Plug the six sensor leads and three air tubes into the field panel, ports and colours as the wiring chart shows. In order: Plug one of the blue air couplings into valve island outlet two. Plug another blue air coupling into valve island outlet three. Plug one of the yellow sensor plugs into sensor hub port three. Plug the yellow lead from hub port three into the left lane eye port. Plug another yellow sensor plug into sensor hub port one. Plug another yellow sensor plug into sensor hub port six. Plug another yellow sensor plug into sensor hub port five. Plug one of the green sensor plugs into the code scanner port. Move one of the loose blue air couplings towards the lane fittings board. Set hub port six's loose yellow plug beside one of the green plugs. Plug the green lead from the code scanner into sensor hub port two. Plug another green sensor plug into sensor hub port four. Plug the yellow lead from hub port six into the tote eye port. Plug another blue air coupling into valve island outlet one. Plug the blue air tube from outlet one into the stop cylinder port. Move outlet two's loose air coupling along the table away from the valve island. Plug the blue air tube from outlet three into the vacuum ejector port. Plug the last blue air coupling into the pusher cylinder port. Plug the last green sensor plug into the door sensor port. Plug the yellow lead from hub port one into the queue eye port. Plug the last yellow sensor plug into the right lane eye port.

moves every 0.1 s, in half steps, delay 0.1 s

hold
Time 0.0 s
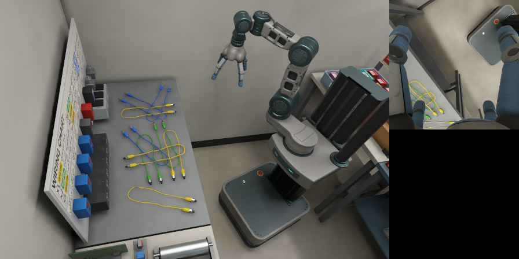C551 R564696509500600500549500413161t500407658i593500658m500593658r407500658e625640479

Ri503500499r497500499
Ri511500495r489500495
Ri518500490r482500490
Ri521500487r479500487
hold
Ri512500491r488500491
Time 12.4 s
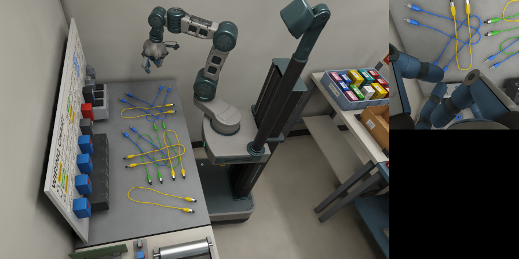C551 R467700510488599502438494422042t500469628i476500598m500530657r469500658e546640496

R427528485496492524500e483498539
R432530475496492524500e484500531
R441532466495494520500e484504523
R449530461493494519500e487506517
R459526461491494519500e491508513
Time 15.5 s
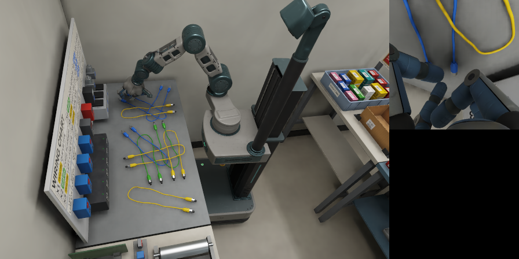C551 R434755513463591519410470467042t500469628i476500598m500530657r469500658e515652503

R488538507500498500500
R486550507
R488550507500496502500
R492538505
R496524502
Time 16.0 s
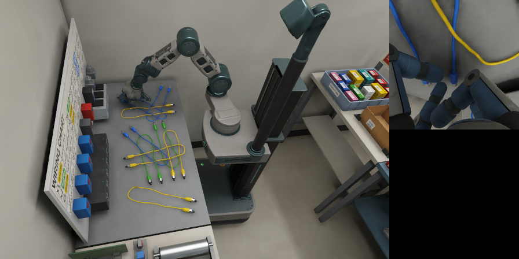C551 R431765514462591519411470465042t500469628i476500598m500530657r469500658e508656503

R498512500500500500500
R498506500
hold
R500502502
hold
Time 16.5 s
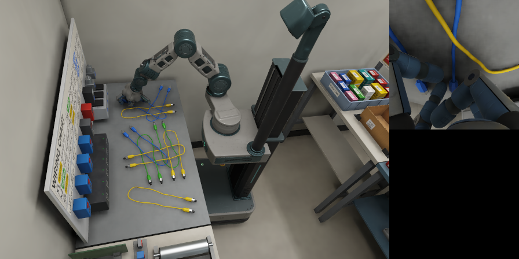C551 R430768515462590519411470465042t500469628i476500598m500530657r469500658e506658503

hold
Rm500495501r505500501
Rm500491498r508500499
Rm500488495r512500495
Rm500488495r512500495
Rm500488494r512500495
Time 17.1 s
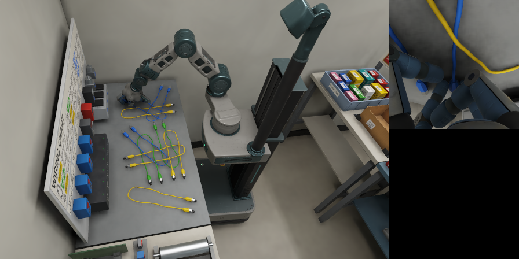C551 R430769515462590519411470465035t500469628i476500598m500522656r476500657e506658503

Rm500488494r512500494
hold
hold
hold
R502484498500494500500
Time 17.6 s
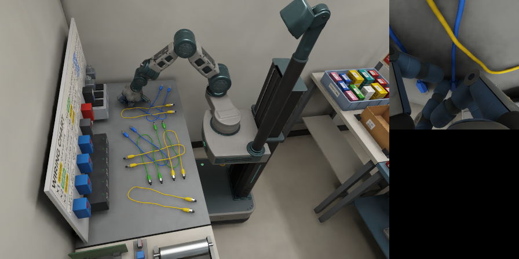C551 R430769515462590519411470465032t500469628i476500598m500520654r478500655e506658503

R506470498500486498500
R510464495500478498500
R511466491500470498500
R511468483500468500500
R510472477498468500500
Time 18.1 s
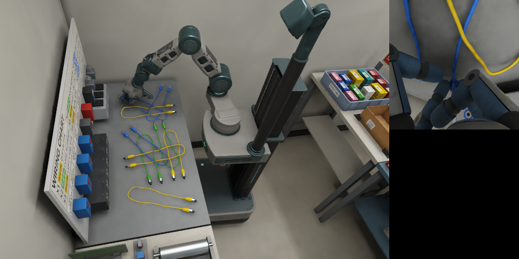C551 R432762514460591513418471451032t500469628i476500598m500520654r478500655e512654505

R504476472498466500500
R496482472500466500500
R486488475500466502500
R474490478500468502500
R467494484500472502500
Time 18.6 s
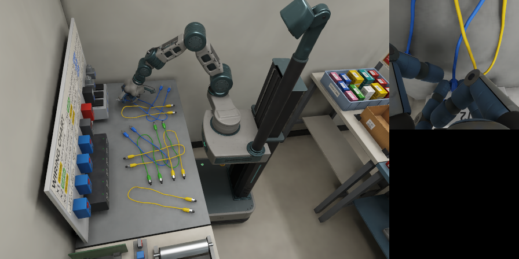C551 R432756506458591500437470428032t500469628i476500598m500520654r478500655e516652507

R467498490498478502500
R474500494498486502500e489516509
R484500497
hold
hold
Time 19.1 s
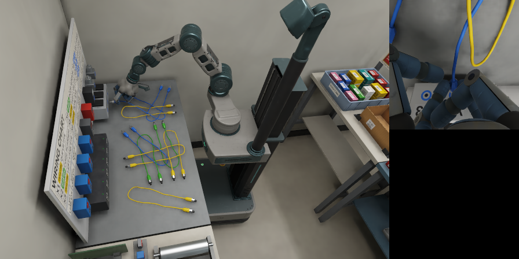C551 R425755504457590492451469419032t500469628i476500598m500520654r478500655e512655509

hold
hold
R496500500
R490500501
R490500499
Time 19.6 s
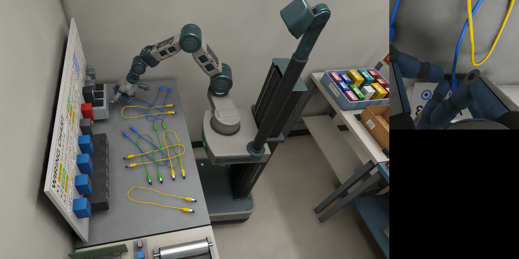C551 R424755504457590492450469419032t500469628i476500598m500520654r478500655e511655509

R492500499
R494500498500502500500
R494500498
hold
hold
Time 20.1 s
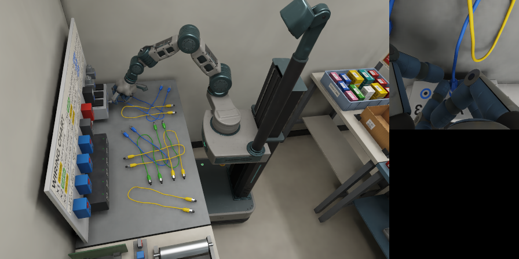C551 R422755503457590492450469419032t500469628i476500598m500520654r478500655e510656509

hold
R492500499500498500500
R488500497
R486500497
R486500497
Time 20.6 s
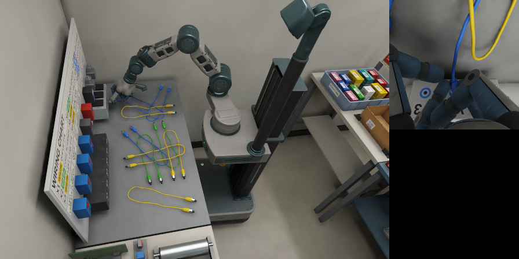C551 R421755503457590492450469419032t500469628i476500598m500519654r478500655e509656509

R486500495
R484500495
R479500493
R479500493
R484500495
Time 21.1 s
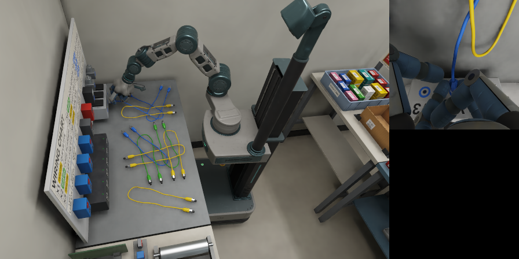C551 R419755503457590492450469419031t500469628i476500598m500519653r478500655e507657508

hold
R492500499
R498498498
R500498498
hold
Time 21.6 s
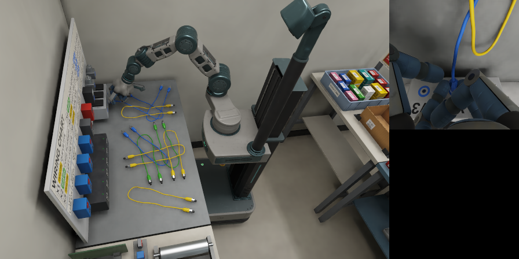C551 R419755503457590492450469419032t500469628i476500598m500519654r478500655e507657508

hold
Rm500505499r495500499
hold
R496500498m500505499r495500499
Rm500505499r495500499
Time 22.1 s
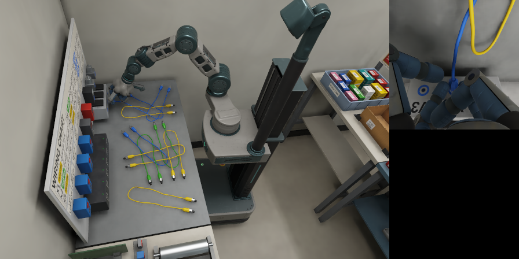C551 R419755502457590492451469419035t500469628i476500598m500523653r474500654e507657508

Rm500509502r495500501
Rm500506503r497500503
Rm500501502r500500502
Rm500499502r500500502
Rm500500502
Rm500501502
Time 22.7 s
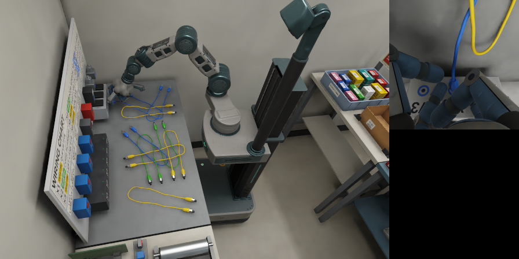C551 R419755502457590492451469419042t500469628i476500598m500529656r470500656e507657508

Rr500500501
hold
R504498500500502498500
R522490502500508496500
R545480507498518494500
R567476515495534490500
R584480524495548486500
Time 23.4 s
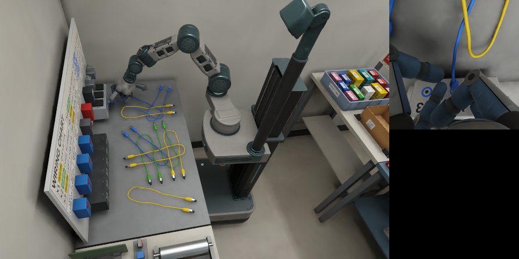C551 R424753503459591494444470423043t500469628i476500598m500531657r470500657e511654508

R587490534495562484500
R585498542495572482500
R581504544497576484500
R581506544501576486500
R581506544503578490500e522496494
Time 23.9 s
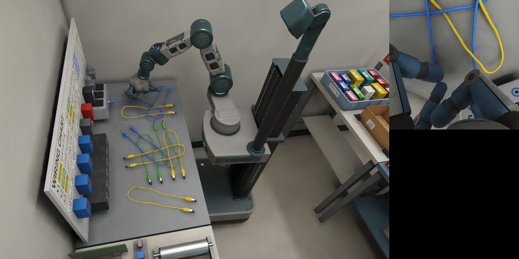C551 R446751513472595510408476468043t500469628i476500598m500531657r470500657e523647507

R577506547505578492500e520498497
R578508549510578495500e512498495
R576510549512578497500e506498496
R576510551514574501500e510502499
R574510551516568503500e510502499
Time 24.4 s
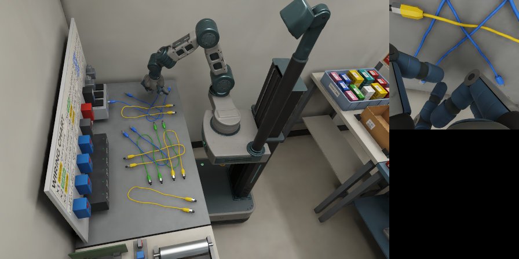C551 R468753526491595529409481537043t500469628i476500598m500531657r470500657e529646506

R567508547514558503500e504500502
R553506536512548503500
R534504524510532503500
R517502513508518501500
R504500506504508500500
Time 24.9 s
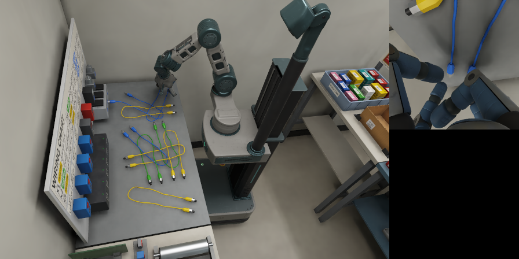C551 R484755538505591541438471573043t500469628i476500598m500531657r470500657e530646506

R500500500
hold
hold
R500520506500502500500
R503540512500504500500
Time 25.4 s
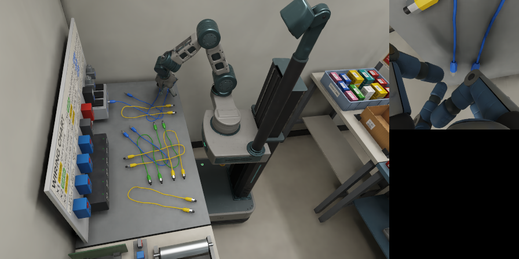C551 R485755538507590542441470575043t500469628i476500598m500531657r470500657e529647506

R503550516
R503550514498502500500
R503540510
R500526506
R500512502
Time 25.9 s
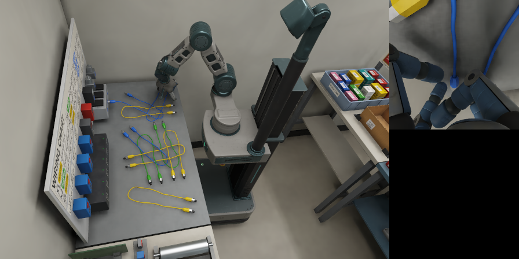C551 R486767542508591541442471576043t500469628i476500598m500531657r470500657e522651507

R502506500
R502504500
hold
hold
Rm500495501r505500501
Rm500492499r509500498
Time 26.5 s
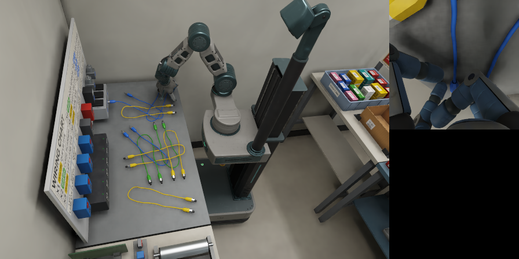C551 R486769542508591541442471576043t500469628i476500598m500530657r470500658e520652508

Rm500488495r512500495
Rm500488495r512500495
Rm500488495r512500494
Rm500488494r512500494
hold
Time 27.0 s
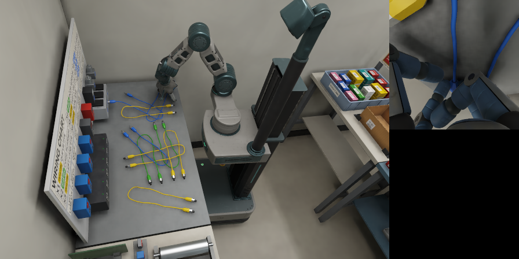C551 R486769542508591541442470576034t500469628i476500598m500521655r479500655e520652508

hold
hold
R496482498500498500500
R490464497498492498500
R486458497496486498500
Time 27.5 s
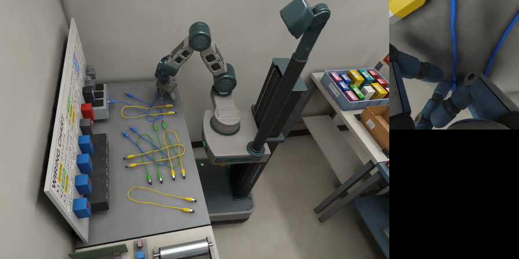C551 R485766542507591541441471575033t500469628i476500598m500521655r479500655e521651508

R480460497494478496500
R472464498492472497500
R468470496490468497500
R466478496490464497500
R462484497490464497500
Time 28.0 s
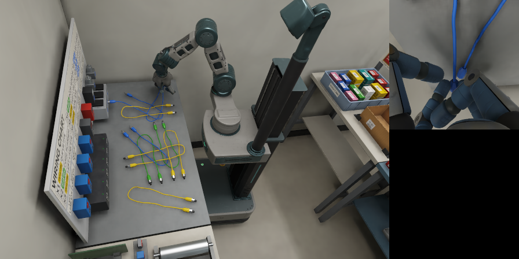C551 R478757541501594535424478561033t500469628i476500598m500521655r479500655e528647509

R462490497492464497500
R460494497492464499500
R460494495492464501500
R461496493494462500500
R461498491494462500500
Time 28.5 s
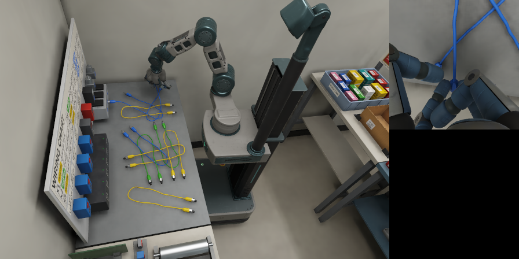C551 R467754539492596526407483532033t500469628i476500598m500521655r479500655e527647511

R461498491494462502500
R463498489494464502500
R463498485496464502500
R463500481496462504500
R464500478496462506500e498510506
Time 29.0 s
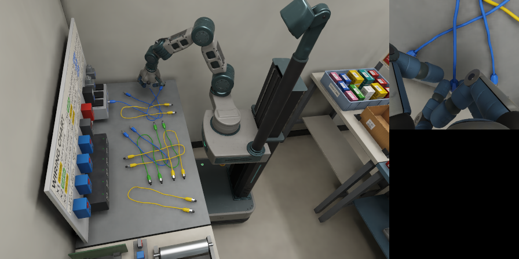C551 R457754535483597518401483499033t500469628i476500598m500521655r479500655e525648513

R469500480498462504500
R468500478498462506500
R464500478498464506500
R465502480498464506500
R464502478501462508500
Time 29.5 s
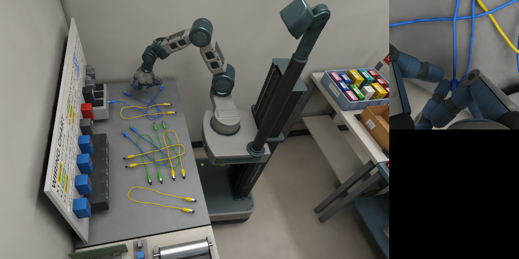C551 R447754529474596508409478465033t500469628i476500598m500521655r479500655e523650514

R464502478501462508500
R466502478501464508500
R465502480501464510500
R463502481503464512500
R461502483503464510500
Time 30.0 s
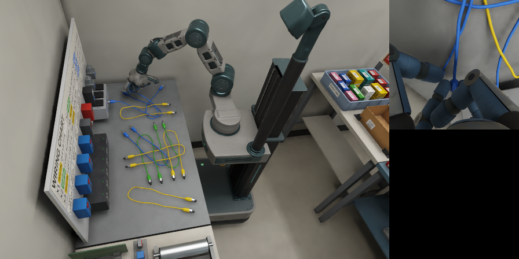C551 R437755523465594499429473436033t500469628i476500598m500521655r479500655e519652515

R459500485503468510500
R457502487503472510500
R457502487503478508500
R457500489502484506500
R465500492502490504500
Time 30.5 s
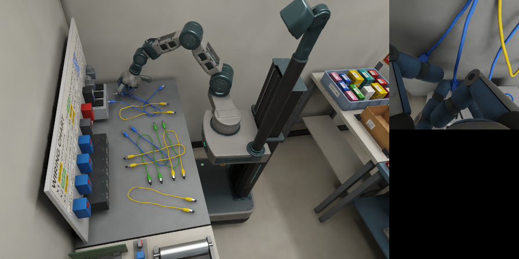C551 R426756519460591491450470419033t500469628i476500598m500521655r479500655e512656517

R480500495500496504500
R492500499
hold
R500498500500500500500
R500500500
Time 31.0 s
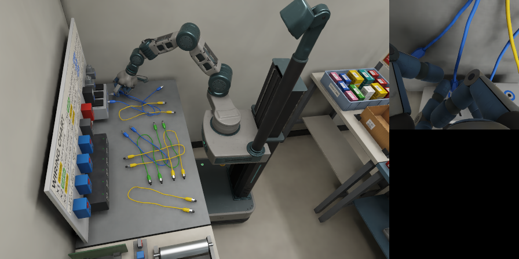C551 R422755518458590490453469417033t500469628i476500598m500521655r479500655e509658517

hold
R496500500
R490498501e496510502
R490498499
R492500499
R492498497
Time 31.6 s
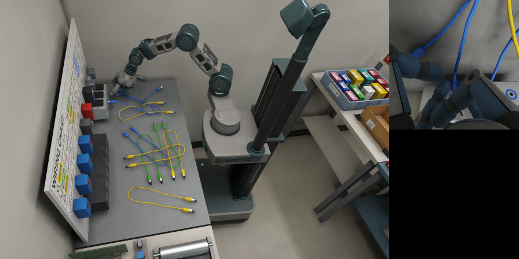C551 R420755519458590490453469417033t500469628i476500598m500521655r479500655e508659517

R492500499
hold
R498500498
hold
hold
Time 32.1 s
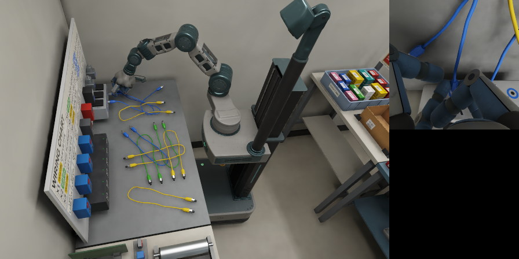C551 R419755518458590490453469417033t500469628i476500598m500521654r479500655e507660517

R494500498502498500500
R490500497
R488502497
R486502497
R486500497
